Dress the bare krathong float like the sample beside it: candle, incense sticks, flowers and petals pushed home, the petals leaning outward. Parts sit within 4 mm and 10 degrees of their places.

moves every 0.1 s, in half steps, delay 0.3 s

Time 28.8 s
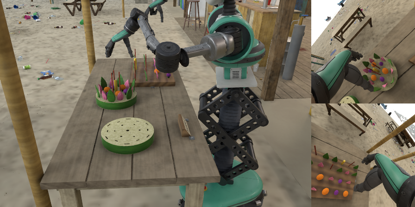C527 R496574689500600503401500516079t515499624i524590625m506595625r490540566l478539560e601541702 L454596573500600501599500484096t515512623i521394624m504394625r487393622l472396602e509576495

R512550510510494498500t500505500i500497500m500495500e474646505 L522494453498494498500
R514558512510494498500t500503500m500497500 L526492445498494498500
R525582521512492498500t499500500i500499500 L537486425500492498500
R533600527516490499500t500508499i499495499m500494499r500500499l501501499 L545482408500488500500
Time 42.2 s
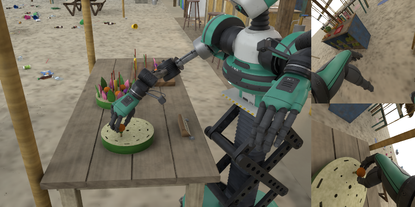C527 R463641472474594522434500425029t516524624i524569626m506568626r490541562l479539556e514612559 L562584375500600500573500568096t515512623i521394624m504394625r487393622l472396602e662558391

R502514500
R502514500
R502514500e500498504
hold
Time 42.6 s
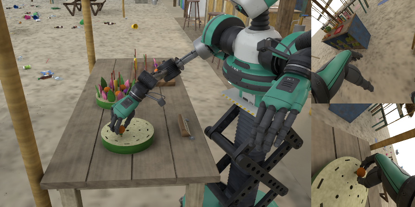C527 R463643472474594522434500425029t516524624i524569626m506568626r490541562l479539556e515613559 L562583375500600500573500568096t515512623i521394624m504394625r487393622l472396602e662558391

hold
hold
hold
hold
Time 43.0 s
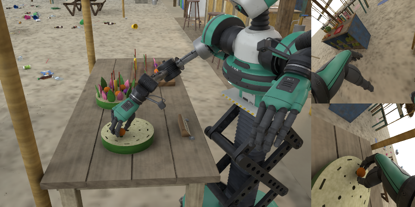C527 R463646472474594522434500425029t516525624i524569626m506568626r490541562l479539556e515612560 L562583375500600500573500568096t515512623i521394624m504394625r487393622l472396602e662558391

R500498500t500502500i500499500m500499500
Rt500501500i500499500m500499500
R500496500t500499500i500501500m500501500
Rt500498500i500502500m500502500
R500498500t500498500i500503500m500503500
Rt500497500i500503500m500503500
Rt500495500i500505500m500507500r500500502l500500502
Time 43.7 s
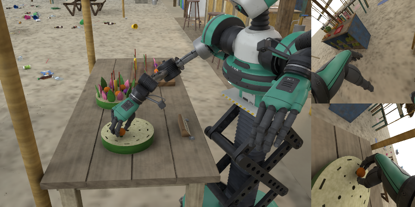C527 R463645472474594522434500425031t515523624i524570626m506569626r490541562l479539556e515612560 L562584375500600500573500568096t515512623i521394624m504394625r487393622l472396602e662558391

hold
Rm500503500r500500502
R500496500m500501499r500500502l500500502
R500476500m500500499
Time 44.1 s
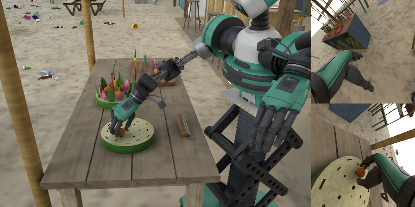C527 R463645472474594522434500425040t515519624i524575626m507575626r490541563l479539557e515612560 L562583375500600500573500568096t515512623i521394624m504394625r487393622l472396602e662558391

R500452500r500500502
R502428502
R504412506500498498500
R506398512500496500500
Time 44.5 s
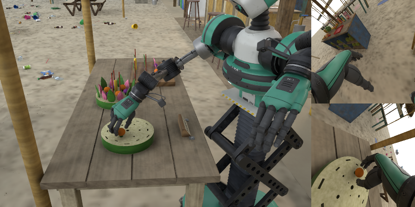C527 R463642472474594522434499425044t515518624i524576626m507577625r490541565l478539559e514612560 L562583375500600500573500568096t515512623i521394624m504394625r487393622l472396602e662558391

R509396520500492500500
R515404539502486500500
R522418555502480500500t500498500i500502500m500502500
R529456575502474500500
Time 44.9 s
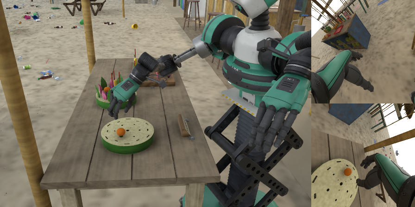C527 R464623473474594521436499423044t515518624i524577626m507577625r490541566l478539559e511607559 L562584375500600500573500568096t515512623i521394624m504394625r487393622l472396602e662558391

R533496587502470498500e532486607
R529520577502472498500
R524528559500480498500
R515522531500490498500
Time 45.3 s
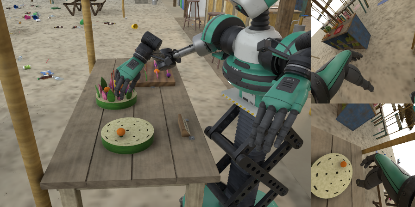C527 R469609486470594517449499414047t515516624i524578626m507578625r490541566l478539559e510601569 L562584375500600500573500568096t515512623i521394624m504394625r487393622l472396602e662558391

hold
hold
R498500500
hold
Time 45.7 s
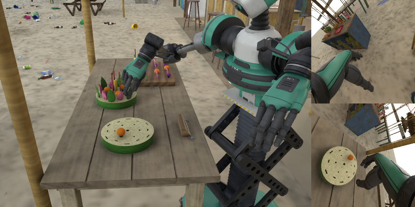C527 R473613496469594513460500408048t515516624i524578626m507579625r490541566l478539559e518599586 L562583376500600500573500568096t515512623i521394624m504394625r487393622l472396602e662558391

hold
B500497498
B500491491
B499482481
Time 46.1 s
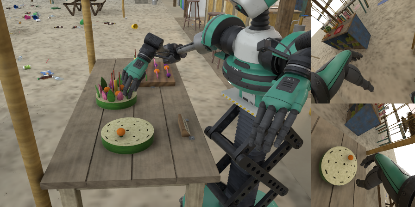C527 R473613496469594514460500408048t515516624i524578626m507579625r490541566l478539559e518599586 L562583375500600500573500568096t515512623i521394624m504394625r487393622l472396602e662558391

B498473471
B498464462
B497456454
B496450448
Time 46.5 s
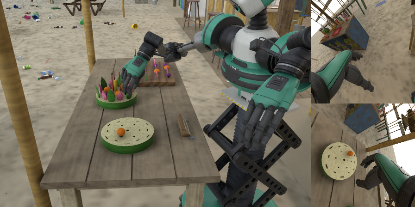C527 R471613504469594515456501410048t515516624i524578626m507579625r490541566l478539559e519599592 L555584381500600500576500565096t515512623i521394624m504394625r487393622l472396602e658558393

R500500504500498500500 B496446443
B496443439
B495441437
B495441437
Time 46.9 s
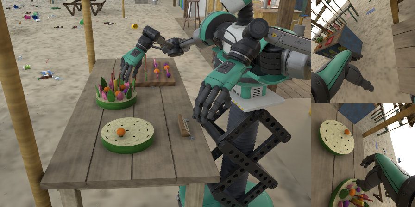C527 R467613542472594519444500417048t515516624i524578626m507579625r490541566l478539559e526599619 L533584408500600500584500554096t515512623i521394624m504394625r487393622l472396602e638558404

B495442439
B495445442
B496450447
B497456453
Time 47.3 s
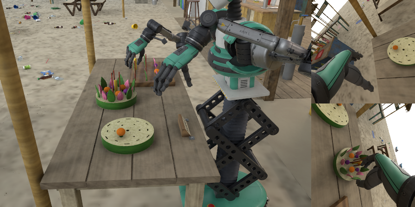C527 R469613591476594524430500428048t515516624i524578626m507579625r490541566l478539559e541599655 L509583447500600500593500538096t515512623i521394624m504394625r487393622l472396602e612558423

B498463461
R500498494 B498471469
B499481479
B500490489
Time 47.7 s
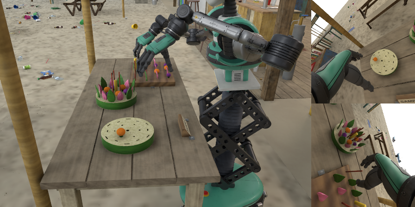C527 R479613631480594527420500440048t515516624i524578626m507579625r490541566l478539559e561599684 L497583482500600499597500523096t515512623i521394624m504394625r487393622l472396602e593558443

hold
hold
hold
hold
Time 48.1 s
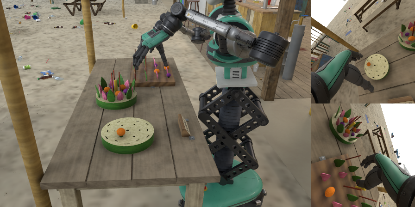C527 R484613644481594528417500444048t515516624i524578626m507579625r490541566l478539559e570599695 L493583495500600499598500518096t515512623i521394624m504394625r487393622l472396602e586558453

hold
R517512515500494500500
R533526527500486500500
R549542538500480500500
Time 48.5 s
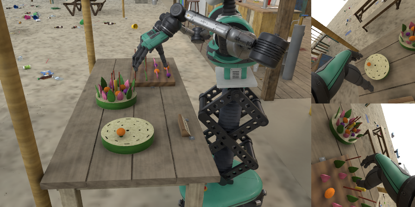C527 R483613643481594528417500444048t515516624i524578626m507579625r490541566l478539559e570599695 L493584494500600500598500518096t515512623i521394624m504394625r487393622l472396602e586558453

R556554544500478500500
R557564542500478498500
R551568536500478498500
R535568525500484500500
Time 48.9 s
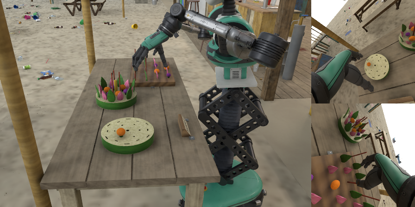C527 R491620649478594526424500436048t515516624i524578626m507579625r490541566l478539559e581595700 L493584494500600500598500518096t515512623i521394624m504394625r487393622l472396602e586558453

R521562515500490500500
R510550508
R504536504
R502520500
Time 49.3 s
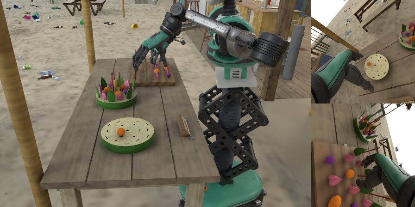C527 R500634656475594524433501426048t515516624i524578626m507579625r490541566l478539559e598579706 L493583494500600500598500518096t515512623i521394624m504394625r487393622l472396602e586558453

hold
hold
hold
hold
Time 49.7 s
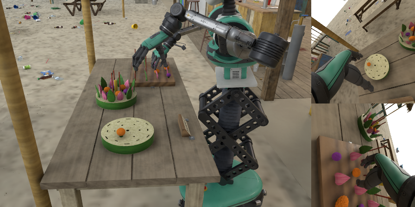C527 R501641657475594523434501425048t515516624i524578626m507579625r490541566l478539559e599579706 L493583494500600500598500518096t515512623i521394624m504394625r487393622l472396602e586558453

hold
hold
R500500500
hold
R498500498
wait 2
R500500500
hold
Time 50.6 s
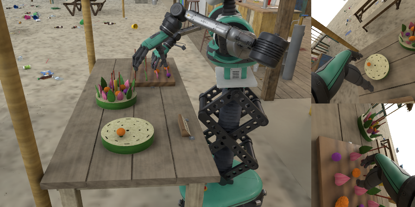C527 R501640656475594523434501425048t515516624i524578626m507579625r490541566l478539559e599579706 L493583494500600500598500518096t515512623i521394624m504394625r487393622l472396602e586558453

hold
R498504502
R498512504
R498520502
R500524500t500503500i500496500m500497500
R500524498i500498500m500499500
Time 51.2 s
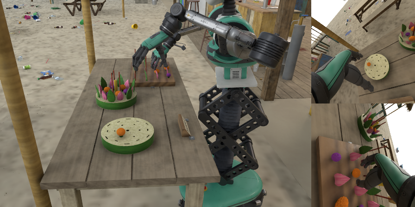C527 R500641656475594523434501425048t515516624i524578626m507579625r490541566l478539559e599580706 L493583494500600500598500518096t515512623i521394624m504394625r487393622l472396602e586558453

R500520500500502500500t500504500i500497500m500499500r500500498l501500499
R500512500t499500500r500499500l501500500
Rt500503500i500497500m500498500r500500499l500500499
Rt500501500i500499500r500500501l500500501
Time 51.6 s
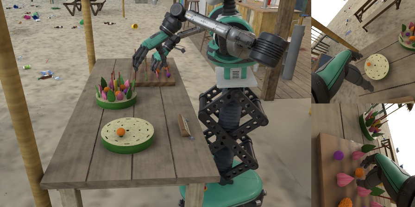C527 R500646657475594523434501425044t515518624i524576626m507577625r490541566l478539559e598583705 L493583494500600500598500518096t515512623i521394624m504394625r487393622l472396602e586558453

Rt500503500i500497500m500499500
Rt500503499i500497499m500499500r500500499l500500499
Rt500504500i500494500m500496500r500500501l500499500
Rt500504500i500494500m500495500
Rm500495500r500500501l500500501
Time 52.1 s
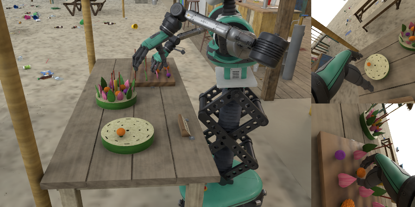C527 R500647657475594524433501426038t515521624i524573626m506575625r490540566l479539560e598584705 L493583494500600500598500518096t515512623i521394624m504394625r487393622l472396602e586558453

Rt500499500i500500499m500495500
Rm500495500
Rm500495500
Rt500502500i500499500m500501500
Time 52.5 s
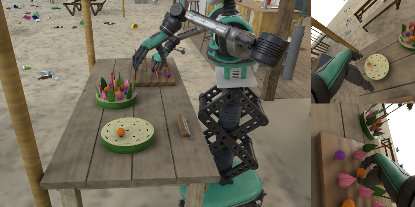C527 R500647657475594524433501426031t515524624i524568626m506570625r490540566l478539560e598584705 L493583494500600500598500518096t515512623i521394624m504394625r487393622l472396602e586558453

Rt500505499m500501499r500500498l501500498
Ri500498500m500500499r500500497
Rl501500497
Rm500498500r500500497
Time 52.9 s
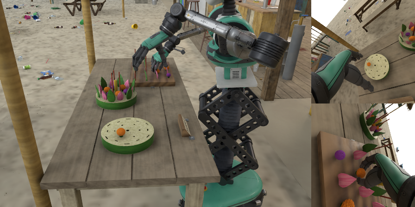C527 R500647657475594524433501426031t515522624i524569625m506568625r490540566l478539560e598584705 L493583494500600500598500518096t515512623i521394624m504394625r487393622l472396602e586558453

Rt500502500i499498500l500501498
hold
R500498500
R502488500
R502476500
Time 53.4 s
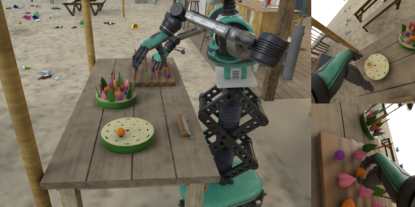C527 R500647657475594524433501426030t515524624i524569625m506568625r491540562l479539556e598584705 L493583494500600500598500518096t515512623i521394624m504394625r487393622l472396602e586558453

R500466500
R500458500
R498444500
R496430500
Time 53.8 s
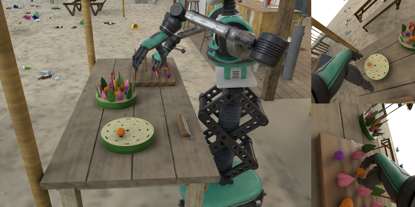C527 R500645657475594524433501426030t515523624i524568625m506568625r491540562l479540556e599583705 L493583494500600500598500518096t515512623i521394624m504394625r487393622l472396602e586558453

R490416498
R484408495
R470412491
R456424486500502500500
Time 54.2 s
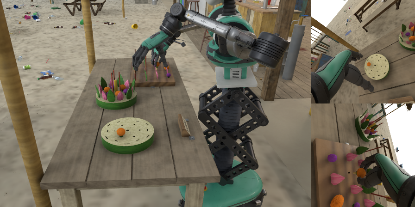C527 R500633657475594523433501426030t515523624i524568625m506568625r491540562l479540556e598577706 L493583494500600500598500518096t515512623i521394624m504394625r487393622l472396602e586558453

R447452484500504500500
R449478484
R468494489
R490498496
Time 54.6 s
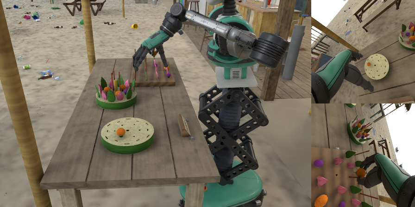C527 R494615654475594523433500426030t515523624i524568625m506568625r491540562l479540556e591586705 L493583494500600500598500518096t515512623i521394624m504394625r487393622l472396602e586558453

hold
hold
hold
hold
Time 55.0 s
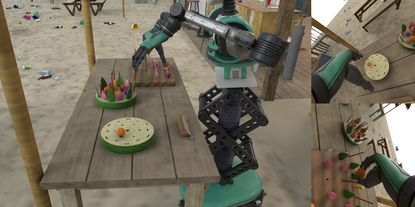C527 R487612652476594524432501427030t515523624i524568625m506568625r491540562l479540556e581593701 L493584494500600500598500518096t515512623i521394624m504394625r487393622l472396602e586558453

B500503502
B500509508
B500517518
B500526527
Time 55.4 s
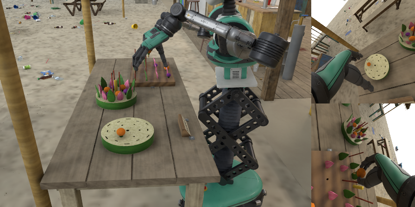C527 R487612652475594524432501427030t515523624i524568625m506568625r491540562l479540556e581593701 L493583494500600500598500518096t515512623i521394624m504394625r487393622l472396602e586558453

B500535535
B500542543
B499548550
B499553554
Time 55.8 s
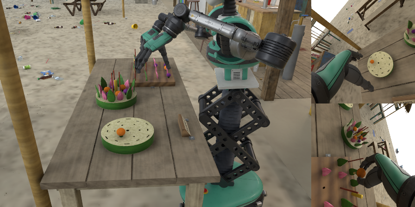C527 R483613641474594522435500424030t515523624i524568625m506568625r491540562l479540556e574593694 L496583483500600499597500523096t515512623i521394624m504394625r487393622l472396602e591558446

B499556557
B498557560
B498558561
B498557559
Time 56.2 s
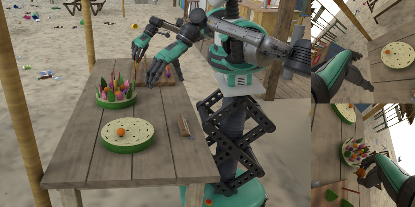C527 R472613604472594518447500415030t515523624i524568625m506568625r491540562l479540556e555593670 L508583450500600500593500536096t515512623i521394624m504394625r487393622l472396602e607558427

B499555556
B499551552
B499545547
B499538540
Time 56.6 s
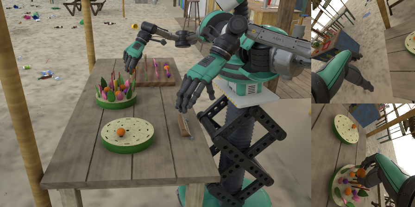C527 R467612557469594513463501407030t515523624i524568625m506568625r491540562l479540556e537593637 L529584411500600500585500552096t515512623i521394624m504394625r487393622l472396602e631558407

B500531532
B501523523
B500513514
hold
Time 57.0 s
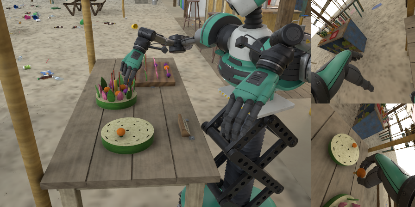C527 R469612519467594509476501403030t515523624i524568625m506568625r491540562l479540556e527593608 L551584383500600500577500564096t515512623i521394624m504394625r487393622l472396602e653558394

hold
hold
hold
hold
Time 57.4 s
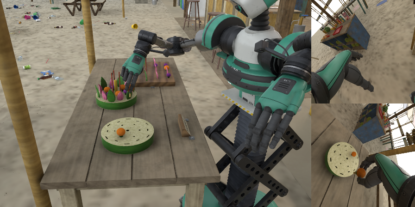C527 R470612506467594508481501402030t515523624i524568625m506568625r491540562l479540556e524593598 L559584375500600500574500567096t515512623i521394624m504394625r487393622l472396602e660558390

hold
hold
hold
R487510472
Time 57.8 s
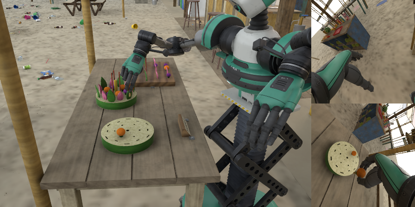C527 R470612508467594507481500402030t515523624i524568625m506568625r491540562l479540556e524593599 L559583376500600500574500567096t515512623i521394624m504394625r487393622l472396602e660558391

R474524441500498500500
R466550433
R466572447
R475582467498502502500
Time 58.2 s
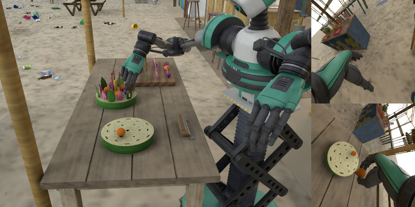C527 R469613506467594507480500402030t515523624i524568625m506568625r491540562l479540556e523595596 L559583377500600500574500567096t515512623i521394624m504394625r487393622l472396602e660558390

R487578486
R496564496
R500546498
R500526500
